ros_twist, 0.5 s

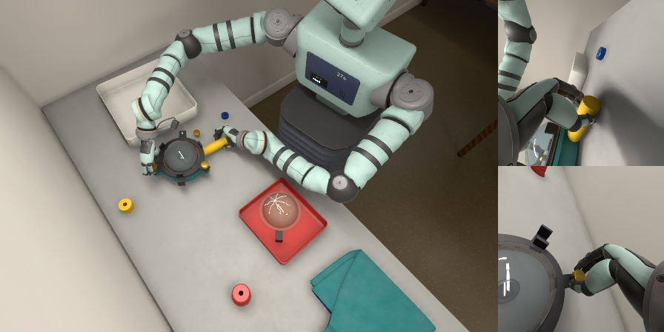R 650 -278 85, -1 -1 -100, 87 49 -1, 18, tips 13 25 104, 18 54 105, 3 57 105. L 411 -214 24, 36 -39 -84, 19 92 -35, 25, tips 15 -20 104, 20 -58 105, 6 -58 105. Base. Camera 816 268 979, -37 -31 -88, -66 75 1

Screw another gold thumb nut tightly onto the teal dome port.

right_twist: {linear: {x: 0.002, y: 0.002, z: -0.001}, angular: {x: 0.00, y: 0.00, z: -2.03}}
right_gripper: {position: 0.003}
right_thumb: {thumb_x: 0.000, thumb_y: 0.000, thumb_z: 0.000}
right_index: {index_x: 0.000, index_y: 0.000, index_z: 0.000}
right_middle: {middle_x: 0.000, middle_y: 0.000, middle_z: 0.000}
left_twist: {linear: {x: 0.000, y: 0.000, z: 0.000}, angular: {x: 0.00, y: 0.00, z: 0.00}}
left_gripper: {position: 0.010}
left_thumb: {thumb_x: 0.000, thumb_y: 0.000, thumb_z: 0.000}
left_index: {index_x: 0.000, index_y: 0.000, index_z: 0.000}
left_middle: {middle_x: 0.000, middle_y: 0.000, middle_z: 0.000}
cmd_vel: {linear: {x: 0.000, y: 0.000}, angular: {z: 0.000}}
